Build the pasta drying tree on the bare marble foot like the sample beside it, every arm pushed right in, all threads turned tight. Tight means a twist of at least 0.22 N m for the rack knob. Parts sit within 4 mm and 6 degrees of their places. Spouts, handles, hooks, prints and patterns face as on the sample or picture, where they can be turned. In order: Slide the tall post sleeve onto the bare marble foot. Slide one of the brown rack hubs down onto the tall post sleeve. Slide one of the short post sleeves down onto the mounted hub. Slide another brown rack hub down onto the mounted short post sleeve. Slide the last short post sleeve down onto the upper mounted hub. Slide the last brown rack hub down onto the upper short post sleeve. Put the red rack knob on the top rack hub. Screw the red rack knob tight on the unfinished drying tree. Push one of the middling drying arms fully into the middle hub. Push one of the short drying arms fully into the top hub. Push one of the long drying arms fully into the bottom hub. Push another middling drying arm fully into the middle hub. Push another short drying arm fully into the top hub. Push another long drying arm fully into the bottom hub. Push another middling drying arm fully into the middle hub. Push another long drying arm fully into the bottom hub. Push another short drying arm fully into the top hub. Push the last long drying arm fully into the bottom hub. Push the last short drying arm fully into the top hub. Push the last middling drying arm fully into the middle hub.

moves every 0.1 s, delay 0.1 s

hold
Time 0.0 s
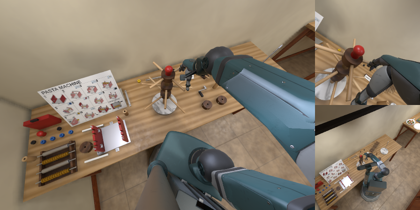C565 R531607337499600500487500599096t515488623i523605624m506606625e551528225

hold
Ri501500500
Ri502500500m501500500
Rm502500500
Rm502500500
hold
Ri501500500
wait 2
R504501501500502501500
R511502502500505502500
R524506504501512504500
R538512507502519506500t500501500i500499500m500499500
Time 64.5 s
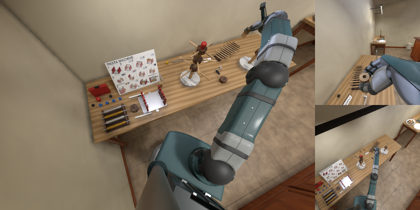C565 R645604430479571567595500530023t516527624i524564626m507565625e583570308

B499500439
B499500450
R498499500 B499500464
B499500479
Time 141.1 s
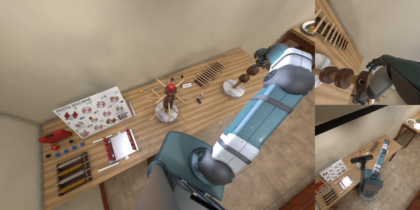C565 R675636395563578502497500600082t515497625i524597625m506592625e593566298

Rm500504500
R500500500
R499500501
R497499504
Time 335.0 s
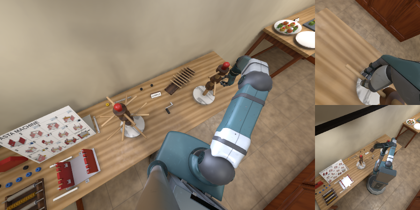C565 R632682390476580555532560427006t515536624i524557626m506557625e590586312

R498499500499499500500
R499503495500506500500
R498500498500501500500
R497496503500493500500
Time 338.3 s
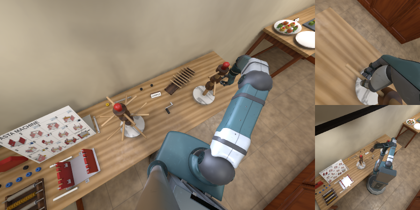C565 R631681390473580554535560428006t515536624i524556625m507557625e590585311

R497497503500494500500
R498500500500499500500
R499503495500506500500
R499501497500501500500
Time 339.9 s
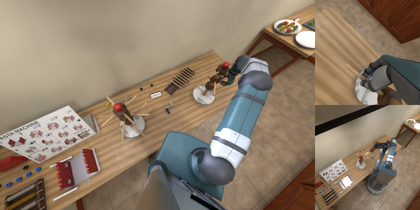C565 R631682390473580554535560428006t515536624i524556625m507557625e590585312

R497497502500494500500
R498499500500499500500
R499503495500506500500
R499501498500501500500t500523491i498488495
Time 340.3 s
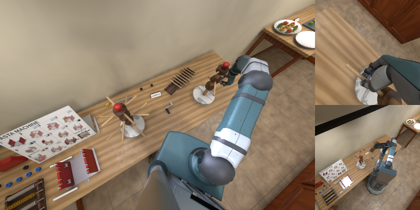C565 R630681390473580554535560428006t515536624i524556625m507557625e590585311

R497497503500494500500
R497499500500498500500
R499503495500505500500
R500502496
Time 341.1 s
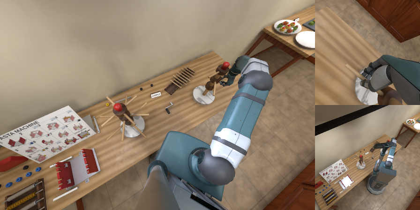C565 R630682390474580554534560428006t515536624i525556625m507557625e590585311

hold
R498499500500498500500
hold
R499501497500502500500
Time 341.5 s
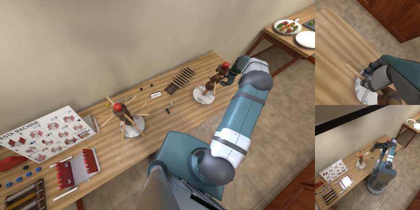C565 R630682390473580554535560428006t515536624i525556625m507557625e590585311

R500503495500506500500
R499500498500500500500
R497496503500494500500
R498499500500499500500
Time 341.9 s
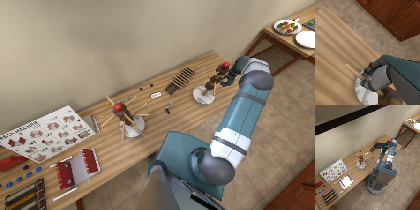C565 R631682389475580554534560427006t515536624i525556625m507557625e590584311

R500503495500505500500
R499501498500501500500
R497497503500494500500
R498499500500498500500
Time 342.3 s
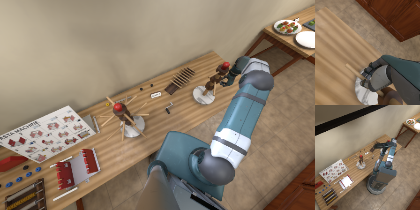C565 R631682390475580555534560427006t515536624i525556625m507557625e590584311

R499502495500505500500
R499501496
R499499500500499500500
R498499501500497500500
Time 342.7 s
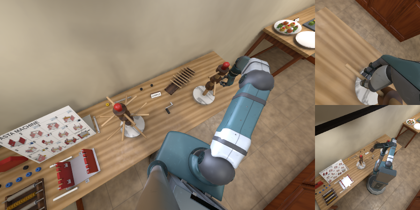C565 R631682389475580555533560427006t515536624i525556625m507557625e590584311

hold
hold
R499499501500498500500
R499499503500497500500t500518493i497491496m499493496
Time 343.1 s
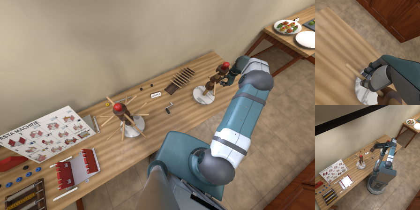C565 R630682390474580554534560428006t516536624i525556625m507557625e590584311

R499500502500497500500t500506498i499497499m500497499
Rt500499500i500501500m500501500
Rt500497500i501503500m500503500
Rt500496500i500504500m500504500
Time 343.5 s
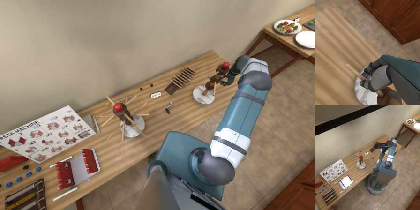C565 R630682390472580553537560429009t516534624i524558626m507558625e590586312

Ri500503500
Rt500498500i500503500m500502500
hold
R501499500i500501500m499501500
R506497501i499500500
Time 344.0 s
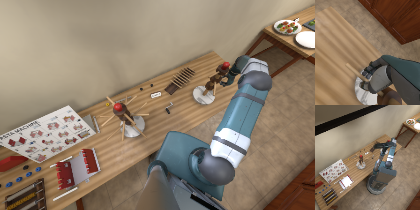C565 R630682390472580553537560429016t516531624i525562625m507562625e590585312

R511495501i499500500
R511492503500496500500
R507489505500490500500
R501485508501481499500
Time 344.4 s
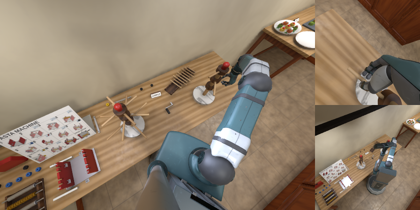C565 R634680391471580552539560430017t516531624i524562625m506563625e591588312

R496482509502474499500
R491481509502471499500
R487484509502469498500
R485486509502469498500
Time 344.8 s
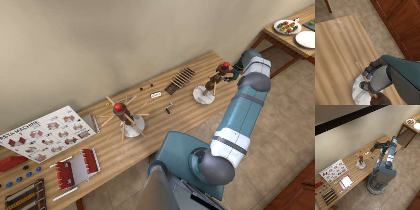C565 R632672394455580540561560449017t516531624i524562625m506563625e591588312

R484488509501470498500
R484489508501470498500
R483491508501469498500
R481493508501470497500
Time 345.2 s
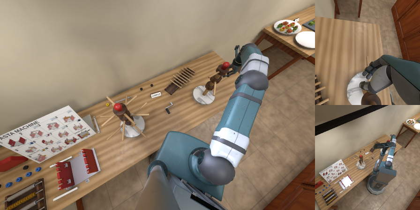C565 R625667397444581518579559484017t516531624i524562625m506563625e588587313

R480494508501470497500
R479496508501470497500
R479498507501470497500
R479500507501470497500
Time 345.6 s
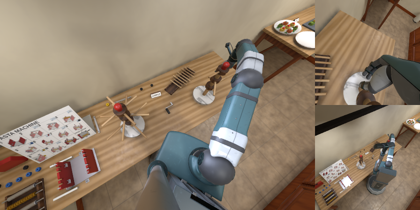C565 R616664400445583492580556523017t516531624i524562625m506563625e585587315

R478501507501470497500
R477504506500470497500
R476506505500470497500
R476508504500470497500
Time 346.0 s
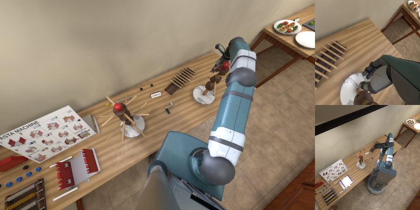C565 R607665402458585470563552558017t516531624i524562625m506563625e580588318

R476509504500470497500
R476511504500470497500
R476512503499469497500
R476513502499470497500
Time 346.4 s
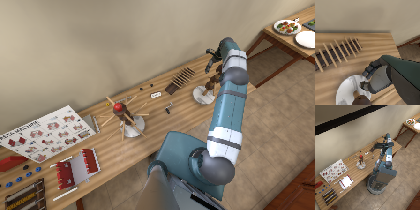C565 R597669403480587455533549580017t516531624i524562625m506563625e575590320

R477514501499470497500
R477514501498470497500
R477515500497470498500
R477514500497470498500
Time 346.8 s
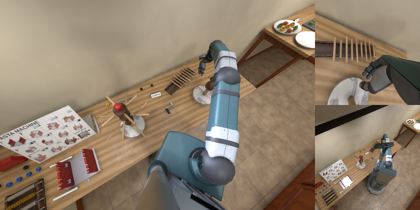C565 R588675404507586450496551586017t516531624i524562625m506563625e569592323

R477514499498470498500
R478513498498470498500
R479512498498470498500
R479512499498470498500
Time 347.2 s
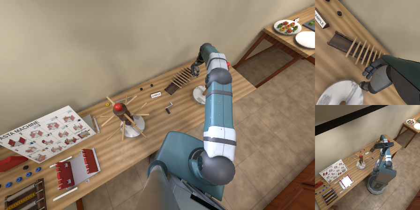C565 R579681404532584456460555573017t516531624i524562625m506563625e563595324

R479512498497470498500
R479511498497470499500
R480510498498470499500
R480509497498469499500
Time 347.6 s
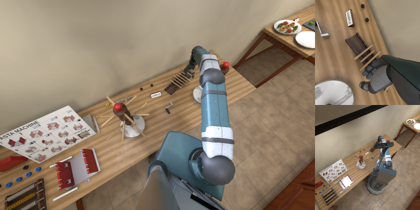C565 R571687404551581472433558546017t516531624i524562625m506563625e557597325

R480509497498469499500
R479510498499470499500
R480511498499470499500
R480511498498470499500
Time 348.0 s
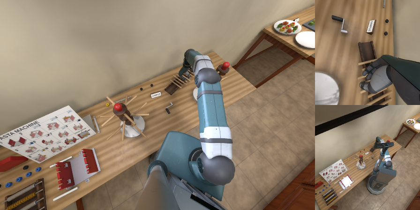C565 R560692404560580500420560504017t516531624i524562625m506563625e550596326

R480511497498470499500
R480512497499470500500
R480512499500470500500
R480516499499470500500
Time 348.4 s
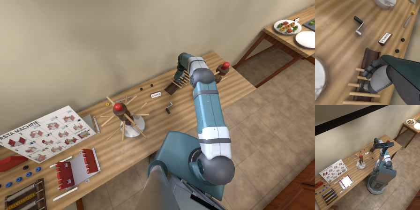C565 R553696404556580523426560471017t516531624i524562625m506563625e546596325

R481518499499472500500
R487516499500481500500
R494511499500490500500
R499506500
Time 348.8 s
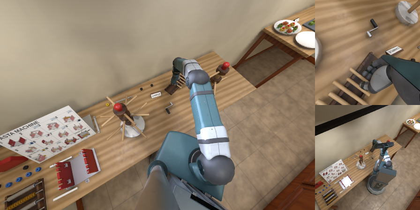C565 R544703405543580542443560445017t516531624i524562625m506563625e542598326

R500502500
hold
hold
R500503500
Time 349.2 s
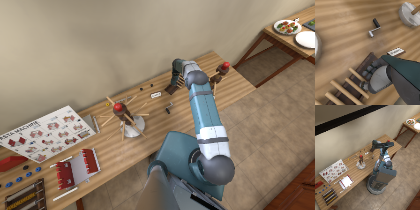C565 R544705405542580543444560443017t516531624i524562625m506563625e542599326

R501508500
R501511500500499500500
R501513500
R501514500
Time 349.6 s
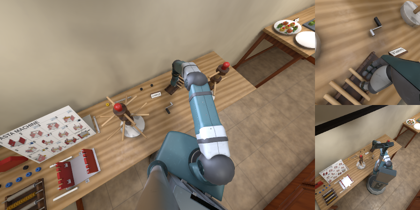C565 R544709405542580543445560442017t516531624i524562625m506563625e542602326

R502513501
R503513502
R503512502
R502508502
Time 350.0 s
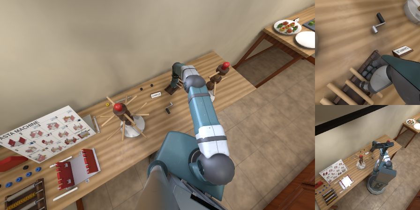C565 R545715405542580543445560442017t516531624i524562625m506563625e542608327

R502504502
hold
hold
Rt500505500i500495500m500495500
hold
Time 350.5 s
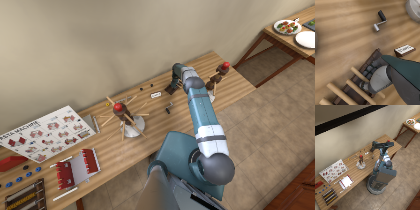C565 R546716406542580543445560442017t516531624i524562625m506563625e542611327

Ri500495500m500495500
Ri500494500m500495500
Rt500506498i499497499m500497499
Rt501513496i499494498m499495497
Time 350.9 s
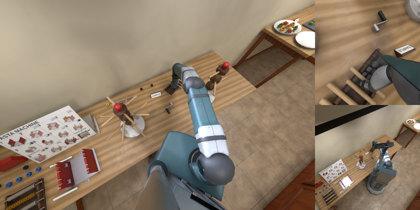C565 R546716406542580543445560442010t516534625i524558626m507558626e543611327

Rt501516494i498494497m499494496
Rt501512496i499495498m499495497
Rt501513496i499493497m500494497
hold
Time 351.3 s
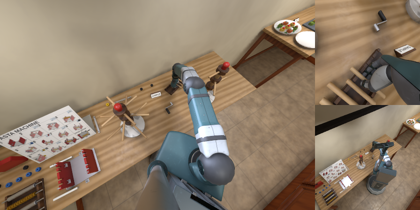C565 R546716406542580543445560442007t515536624i523558626m506558625e542611327

hold
R501494499500501500500
R503487497501503500500
R509478492501511500500
